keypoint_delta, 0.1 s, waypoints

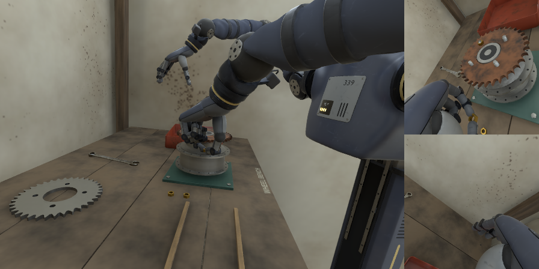R -110 -6 825, 0 100 0, -99 0 10, 96, tips 15 -12 123, 21 106 124, 4 106 125, -13 107 122, -28 104 102. L 15 147 426, 0 100 0, 67 0 -74, 1, tips 18 -34 106, 20 -57 108, 7 -45 62, -10 -42 56, -22 -41 51. Base. Camera 246, 2 23 97, 100 -8 0

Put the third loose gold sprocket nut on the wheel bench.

R501500500499501500499500500 L502565482498501503503501495t501494497i501508495m500500500r500500500l501501501 B500500500
